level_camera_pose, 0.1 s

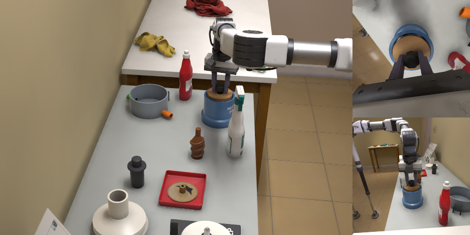R 162 864 1518, 0 100 -1, -95 1 30, 31. Base. Camera 989, 1 54 84, 100 -1 0
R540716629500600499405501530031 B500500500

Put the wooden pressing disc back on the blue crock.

R540716629500600499412501548000
